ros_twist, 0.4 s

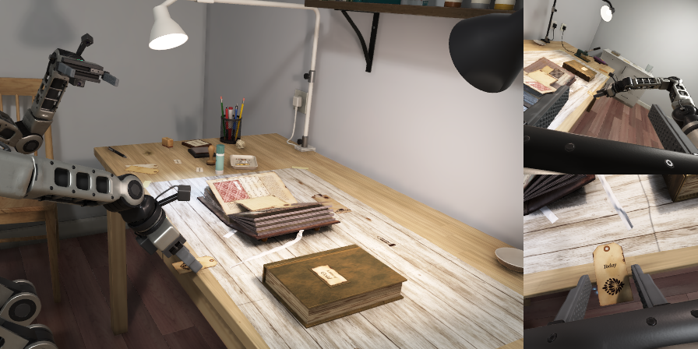R 420 -450 18, 63 -3 -78, -5 -100 0, 56. L 384 62 303, 12 -99 -7, -96 -14 24, 110. Camera 31 -1240 516, 54 77 -33, 83 -55 7

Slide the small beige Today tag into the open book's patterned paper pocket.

right_twist: {linear: {x: -0.002, y: -0.002, z: -0.007}, angular: {x: 0.00, y: 0.00, z: 0.00}}
right_gripper: {position: 0.056}
left_twist: {linear: {x: 0.000, y: 0.000, z: 0.000}, angular: {x: 0.00, y: 0.00, z: 0.00}}
left_gripper: {position: 0.110}
